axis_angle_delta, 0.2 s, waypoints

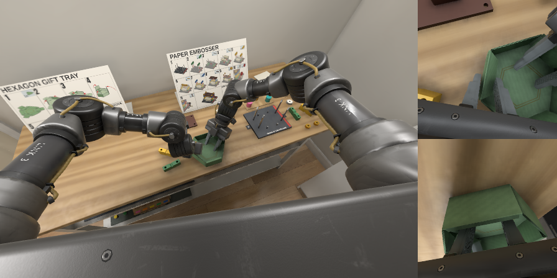R 492 -73 18, -34 38 -86, -74 -67 0, 44. L 482 14 34, 44 -15 -88, -31 -95 0, 23. Base. Camera 116 -11 680, 53 -7 -85, -14 -99 0

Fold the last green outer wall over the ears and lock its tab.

right position: -0.1 0.0 -0.7; rotation: -0.76 -0.54 -0.36 0.2
left position: 0.2 0.3 -0.4; rotation: 0.45 -0.60 0.66 0.4; gripper: 2.1
base: 0.0 0.0 0.0
